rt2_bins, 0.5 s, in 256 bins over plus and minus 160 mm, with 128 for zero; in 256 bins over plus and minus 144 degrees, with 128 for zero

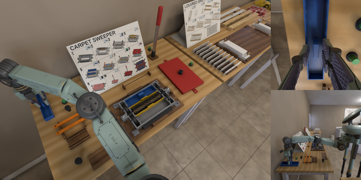R 759 417 43, 0 0 -100, 34 -94 0, 26. Base. Camera 277 50 694, 55 -17 -82, -26 -96 2

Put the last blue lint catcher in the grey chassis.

0 128 129 128 128 128 128 237 128 128 128
